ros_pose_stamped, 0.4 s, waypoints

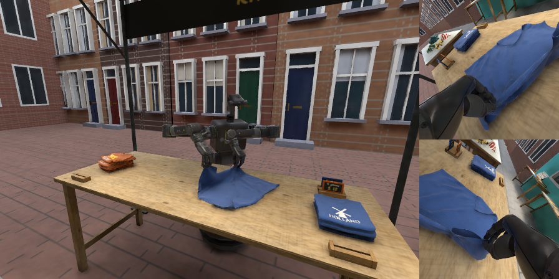R 530 -374 160, -5 -2 -100, 90 43 -6, 0, tips 16 43 122, 21 57 126, 5 55 124, -12 51 122, -27 54 109. L 401 -117 74, -2 -11 -99, -96 -28 6, 0, tips 16 -39 126, 23 -52 126, 4 -50 127, -12 -47 121, -28 -48 109. Base. Camera 1510 -707 545, -92 33 -22, 34 94 0
right_pose: {position: {x: 0.5296, y: -0.3738, z: 0.1597}, orientation: {x: -0.535, y: -0.845, z: 0.022, w: 0.017}}
right_gripper: {position: 0.0000}
right_thumb: {thumb_x: 0.0163, thumb_y: 0.0434, thumb_z: 0.1222}
right_index: {index_x: 0.0208, index_y: 0.0575, index_z: 0.1259}
right_middle: {middle_x: 0.0046, middle_y: 0.0547, middle_z: 0.1237}
right_ring: {ring_x: -0.0122, ring_y: 0.0513, ring_z: 0.1220}
right_little: {little_x: -0.0272, little_y: 0.0535, little_z: 0.1090}
left_pose: {position: {x: 0.4005, y: -0.1167, z: 0.0739}, orientation: {x: 0.801, y: -0.596, z: 0.025, w: 0.053}}
left_gripper: {position: 0.0000}
left_thumb: {thumb_x: 0.0160, thumb_y: -0.0387, thumb_z: 0.1256}
left_index: {index_x: 0.0231, index_y: -0.0520, index_z: 0.1262}
left_middle: {middle_x: 0.0044, middle_y: -0.0505, middle_z: 0.1271}
left_ring: {ring_x: -0.0124, ring_y: -0.0466, ring_z: 0.1212}
left_little: {little_x: -0.0278, little_y: -0.0485, little_z: 0.1094}
base: {forward: 0.0000, left: 0.0000, turn_left: 0.000}

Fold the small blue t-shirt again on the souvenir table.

right_pose: {position: {x: 0.5707, y: -0.3536, z: 0.1452}, orientation: {x: -0.538, y: -0.842, z: 0.016, w: 0.013}}
right_thumb: {thumb_x: 0.0175, thumb_y: 0.0574, thumb_z: 0.1162}
right_index: {index_x: 0.0200, index_y: 0.0444, index_z: 0.1209}
right_middle: {middle_x: 0.0047, middle_y: 0.0528, middle_z: 0.1228}
right_ring: {ring_x: -0.0122, ring_y: 0.0512, ring_z: 0.1220}
right_little: {little_x: -0.0280, little_y: 0.0544, little_z: 0.1090}
left_pose: {position: {x: 0.4203, y: -0.1085, z: 0.0706}, orientation: {x: 0.810, y: -0.583, z: 0.020, w: 0.063}}
left_thumb: {thumb_x: 0.0177, thumb_y: -0.0638, thumb_z: 0.1157}
left_index: {index_x: 0.0203, index_y: -0.0393, index_z: 0.1211}
left_middle: {middle_x: 0.0046, middle_y: -0.0411, middle_z: 0.1228}
left_ring: {ring_x: -0.0123, ring_y: -0.0465, ring_z: 0.1211}
left_little: {little_x: -0.0278, little_y: -0.0484, little_z: 0.1094}
base: {forward: -0.0001, left: -0.0002, turn_left: 0.000}
